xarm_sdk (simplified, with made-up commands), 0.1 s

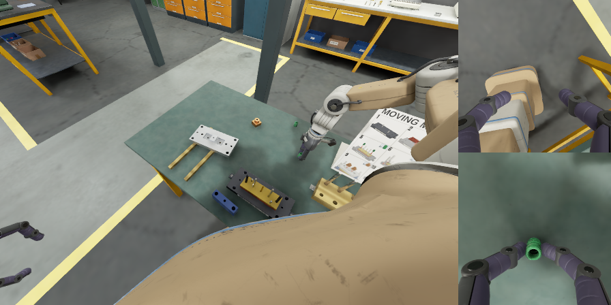R 304 -502 20, 1 0 -100, -71 71 0, 13, tips 0 -16 145, 0 14 146. L 289 416 172, 0 0 -100, 98 -18 0, 58, tips 0 38 145, 0 -37 146. Base. Head -24 56. Camera 80 -30 631, 51 -23 -83, -41 -91 0
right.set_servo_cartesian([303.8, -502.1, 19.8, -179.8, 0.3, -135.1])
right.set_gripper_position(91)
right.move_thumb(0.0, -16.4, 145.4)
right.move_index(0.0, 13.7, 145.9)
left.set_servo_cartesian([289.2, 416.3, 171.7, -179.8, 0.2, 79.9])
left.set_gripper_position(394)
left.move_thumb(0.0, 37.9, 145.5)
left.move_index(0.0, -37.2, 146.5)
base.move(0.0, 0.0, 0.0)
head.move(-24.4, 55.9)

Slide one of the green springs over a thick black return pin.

right.set_servo_cartesian([303.6, -500.3, 24.8, -179.8, 0.3, -135.1])
right.set_gripper_position(2)
right.move_thumb(0.0, -7.9, 142.9)
right.move_index(0.0, 2.7, 141.9)
left.set_servo_cartesian([289.2, 416.4, 171.7, -179.8, 0.2, 79.9])
left.move_thumb(0.0, 37.7, 145.5)
left.move_index(0.0, -37.1, 146.6)
